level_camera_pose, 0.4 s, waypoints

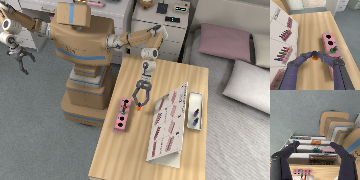R -596 1243 1017, 25 97 -3, 18 -2 98, 89, tips 0 -53 146, 0 52 147. L 96 1281 787, -19 71 -67, -96 0 28, 10, tips 0 13 145, 0 -13 146. Base. Camera 1404, 4 82 57, 100 -5 0
R351811504525597497518498598089t500500500i500500500 L524820447481571433404500528010t500500500i500500500 B500500500

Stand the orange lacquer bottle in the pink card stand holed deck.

R351811504526597497518498598089 L510821426477570433405500532000t500490496i500516493
